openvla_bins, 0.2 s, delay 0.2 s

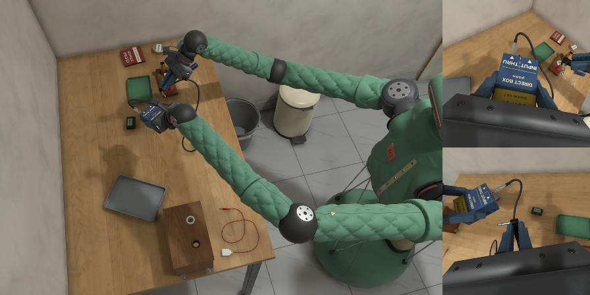R -218 -239 1531, -59 70 39, -56 -71 43, 11. L -245 -111 1477, -58 -4 81, 63 -66 41, 70. Camera 1457, 1 -52 -86

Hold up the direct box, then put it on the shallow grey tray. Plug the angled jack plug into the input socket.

114 130 112 128 118 113 0 136 124 119 127 129 131 139
